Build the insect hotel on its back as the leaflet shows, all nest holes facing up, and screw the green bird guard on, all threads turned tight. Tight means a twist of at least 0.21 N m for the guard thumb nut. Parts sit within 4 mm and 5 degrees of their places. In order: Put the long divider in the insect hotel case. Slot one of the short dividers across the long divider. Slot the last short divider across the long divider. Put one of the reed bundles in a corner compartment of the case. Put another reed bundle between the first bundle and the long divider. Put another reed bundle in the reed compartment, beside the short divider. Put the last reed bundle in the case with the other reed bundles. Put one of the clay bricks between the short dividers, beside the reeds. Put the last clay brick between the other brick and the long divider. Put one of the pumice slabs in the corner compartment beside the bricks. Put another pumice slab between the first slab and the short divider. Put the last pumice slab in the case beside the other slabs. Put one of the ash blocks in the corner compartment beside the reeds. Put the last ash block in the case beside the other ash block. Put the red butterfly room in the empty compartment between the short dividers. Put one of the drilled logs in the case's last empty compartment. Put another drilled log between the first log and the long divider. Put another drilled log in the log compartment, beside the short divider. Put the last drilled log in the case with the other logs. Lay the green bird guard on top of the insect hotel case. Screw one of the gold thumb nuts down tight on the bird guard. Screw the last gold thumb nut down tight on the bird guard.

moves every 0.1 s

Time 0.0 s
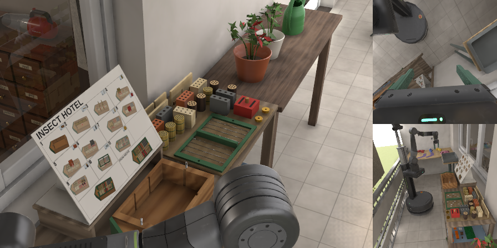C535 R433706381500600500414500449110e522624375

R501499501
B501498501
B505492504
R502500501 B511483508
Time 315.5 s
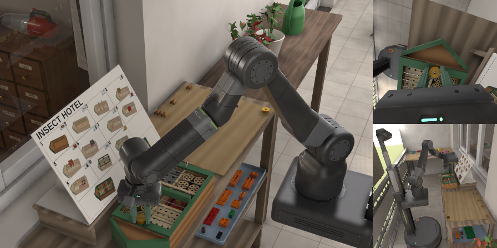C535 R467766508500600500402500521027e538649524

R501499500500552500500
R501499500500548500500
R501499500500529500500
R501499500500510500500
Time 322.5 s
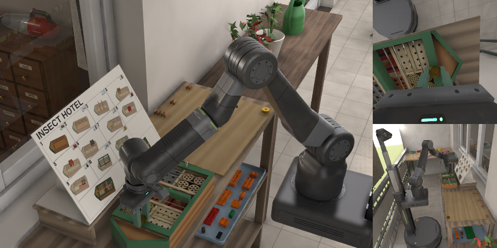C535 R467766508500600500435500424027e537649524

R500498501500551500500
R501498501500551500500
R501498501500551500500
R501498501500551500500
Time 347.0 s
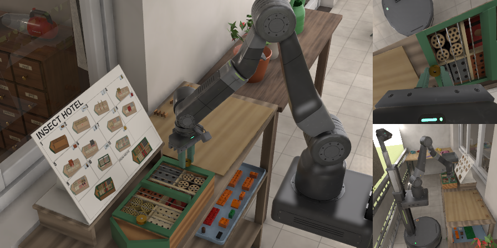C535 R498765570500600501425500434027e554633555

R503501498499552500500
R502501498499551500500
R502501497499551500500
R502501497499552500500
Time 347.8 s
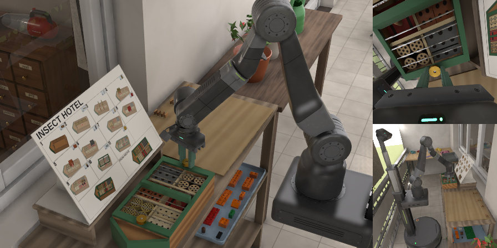C535 R499765570500600500433500574027e553633555

R500501498500548501500
R500501498500530500500
hold
R500501498500502500500
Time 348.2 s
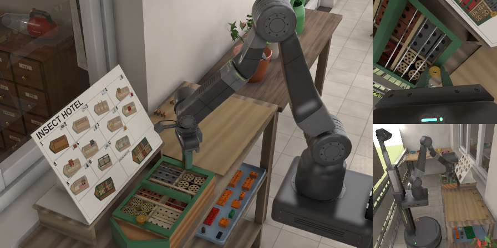C535 R499765569500600500473500596027e554633554

hold
hold
R500501498500500500510
hold
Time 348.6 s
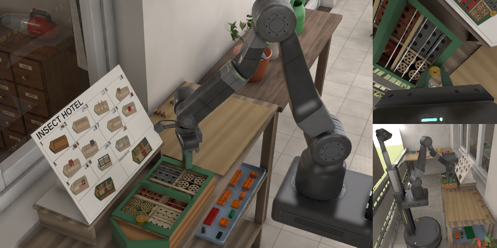C535 R499765569500600500473500596027e554633555

hold
hold
R501500501500496501500
R501499501500477501500
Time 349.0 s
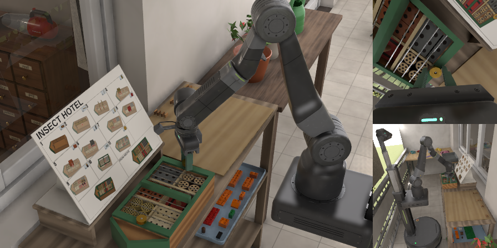C535 R499766569500600500466500594037e553633554

R501499500500456500500
R501500500500447500500
R501500500500446500500
R501499500500445500500
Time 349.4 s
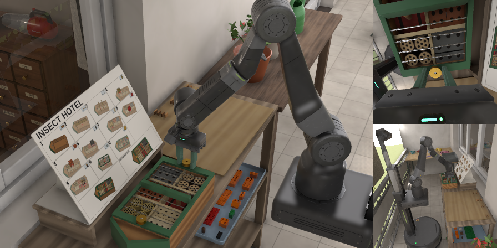C535 R499766569500600500409500542037e553633554

R501499500500445500500
R501500500500445500500
R501500501500445500500
R501499501500446500500
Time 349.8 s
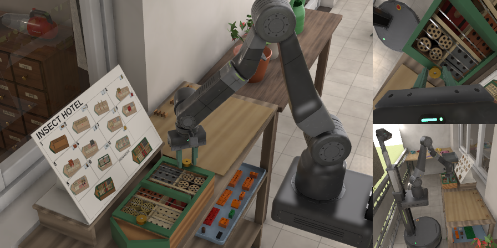C535 R499766569500600500408500460037e553633554

R501499500500446500500
R501500500500445500500
R501500500500445500500
R501499500500445500500
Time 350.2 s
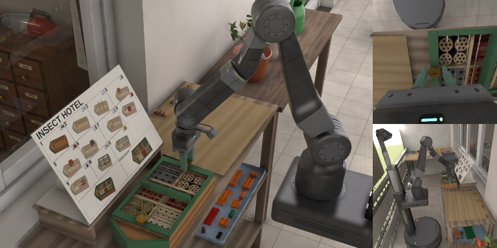C535 R499766569500600500468500405037e553633555

R501499500501445500500
R501499500501445500500
R501500500500446500500
R501500500500446500500
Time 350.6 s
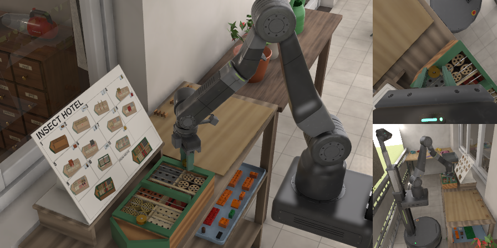C535 R499766569500600500549500413037e553633554

R501499501500445500500
R501499500500445500500
R501500500500445500500
R501500500500445500500
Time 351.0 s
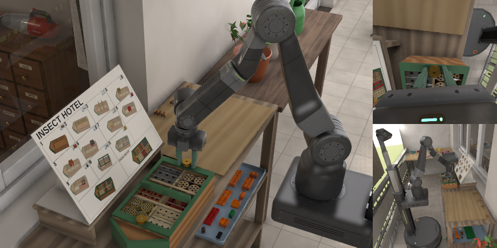C535 R499766569500600500598500479037e553633554

R501499500500446500500
R501499500500446500500
R501499500500445500500
R501500501500445500500
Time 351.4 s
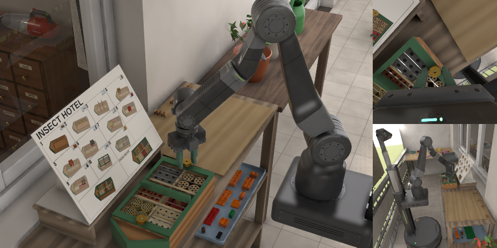C535 R499766569500600500581500558037e553633554

R501500501500449500500
R501500500500466500500
R501500500500484501500
hold
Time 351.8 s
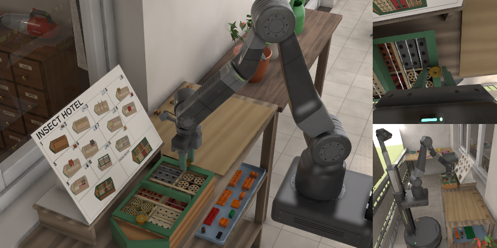C535 R499766569500600500550500587037e553634554

R501500500500499500500
hold
R500499500500500500492
hold
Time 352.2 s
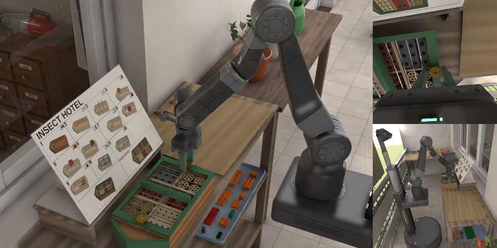C535 R499766569500600500549500587037e553634554

hold
hold
R501500500500500500492
hold
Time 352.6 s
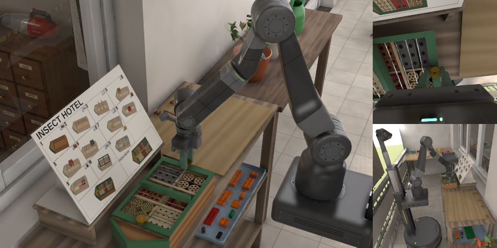C535 R499766569500600500549499587027e553634554

hold
hold
R501500500500512500492
R501500500500533500500
R501500500500546500500
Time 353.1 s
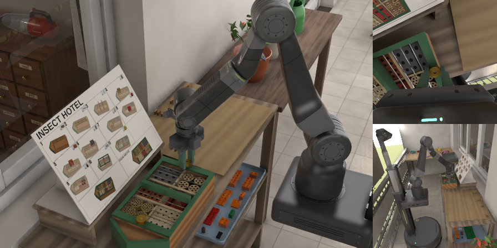C535 R499766569500600500568500573027e553634554

R501500500500550500500
R501500500500551500500
R501500500500552500500
R501500500500552500500
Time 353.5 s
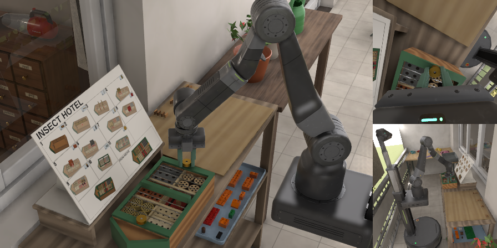C535 R499766569500600500600500495027e553634554

R501500500500551500500
R502500500500551500500
R502499500500551500500
R502499500500551500500
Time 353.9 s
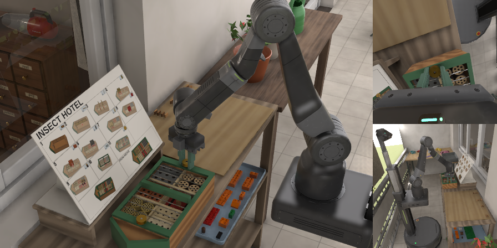C535 R499766569500600500574500433027e553634554

R502499500500552500500
R502499500500552500500
R502499500500551500500
R502499499500551500500
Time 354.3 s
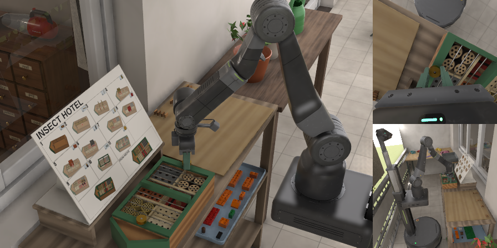C535 R498766569500600500495500400027e553634555

R502499499500551500500
R502499499500551500500
R502499499500552500500
R502499499500552500500
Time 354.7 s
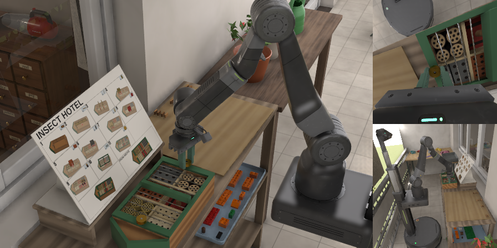C535 R499766569500600500433500426027e553634555

R502499499500551500500
R502499498500551500500
R502499498500551500500
R502499498500551500500
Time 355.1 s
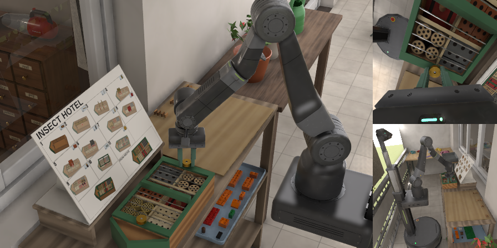C535 R499766569500600500400500505027e553634555

R502499498500551500500
R501499498500551500500
R501499498500551500500
R501499498500552500500
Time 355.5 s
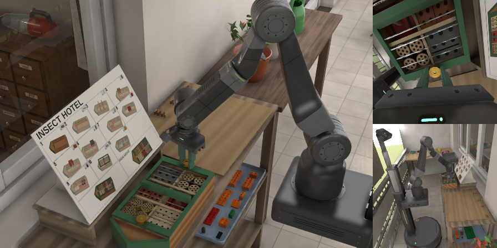C535 R499766569500600500433500574027e553634554

R501499498500552500500
R501499499500539500500
R501499499500518500500
R501499499500505500500
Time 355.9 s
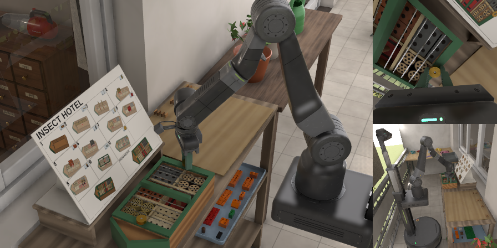C535 R499766569500600500473500596027e553634554

hold
hold
R501499499500499500510
hold
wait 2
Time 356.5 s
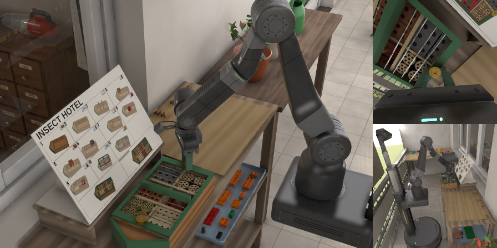C535 R499766569500600500473500596033e553634554

hold
hold
R500499500500487500500
R500499500500465500500
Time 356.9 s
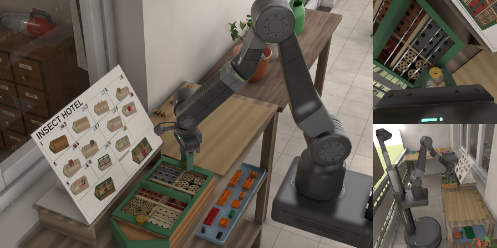C535 R499766569500600500465500594037e553634554

R501500500500450500500
R501500500499446500500
R501499500499446500500
R501499500500445500500
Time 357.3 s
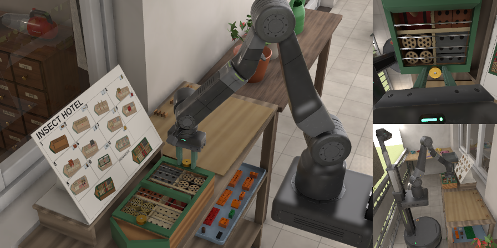C535 R499766569500600500405500532037e553634554

R501499500500445500500
R501500500500445500500
R501500501500446500500
R501499500500446500500
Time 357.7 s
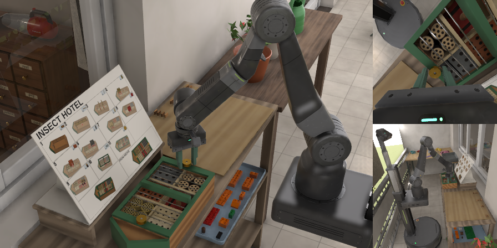C535 R499766569500600500408500460037e553634554

R501499500500445500500
R501499500500445500500
R501500500500445500500
R501500500500445500500
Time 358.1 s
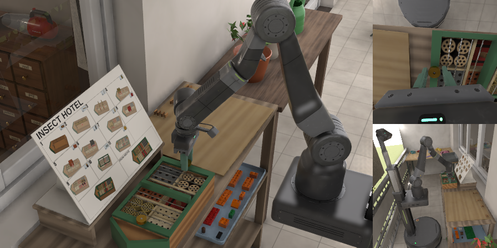C535 R499766569500600500469500405037e553634554

R501499501500445500500
R501499501500446500500
R501499500500446500500
R501500500500445500500
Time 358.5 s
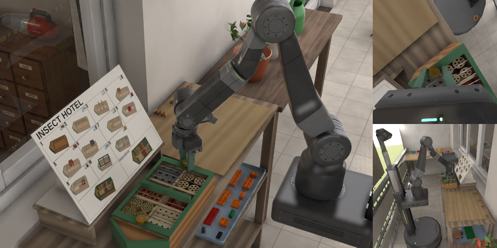C535 R499766569500600500558500419037e553634554

R501500500500445500500
R501499500500445500500
R501499500500445500500
R501499500500446500500
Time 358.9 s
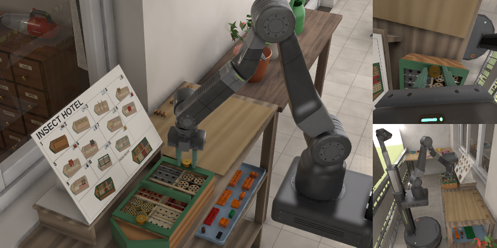C535 R499766569500600500599500489037e553634554

R501500500500446500500
R501500500500445500500
R501500501500445500500
R501499501500445501500
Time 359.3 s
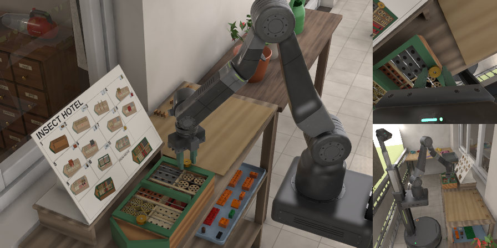C535 R499766569500600500575499566037e553634554

R501499500500456501500
R501500500500476500500
R501500500500491500500
hold
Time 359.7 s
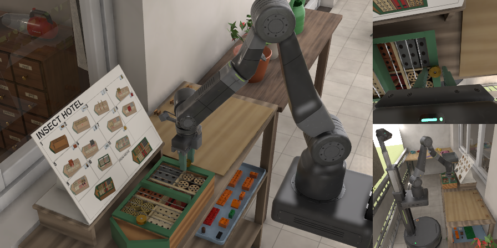C535 R499766569500600500549500587037e553634554

R501500500
R501500500500500500492
hold
hold
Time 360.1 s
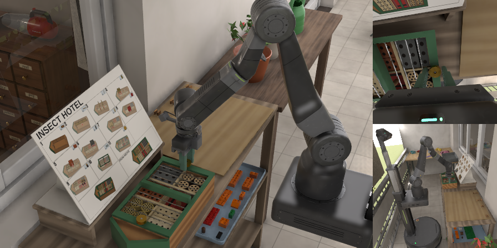C535 R499766569500600500549500587029e553634554

hold
R501499500500500500492
hold
R500499500500504500500
